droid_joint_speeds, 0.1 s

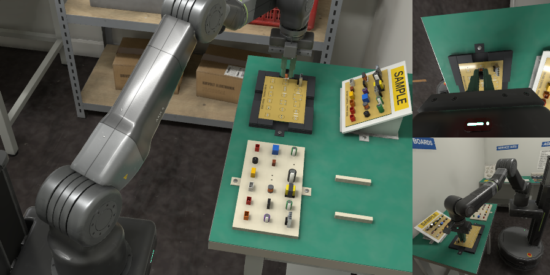R joints -64 66 34 0 80 -24, 434 619 40, 0 0 -100, 100 -4 0, 9. Torso joints 381. Base. Camera 374 -618 960, -9 72 -69, 99 14 1

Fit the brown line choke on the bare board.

[0.00, 0.03, 0.04, 0.00, -0.07, 0.00, 0.95, 0.000, 0.000, 0.000, 0.00]
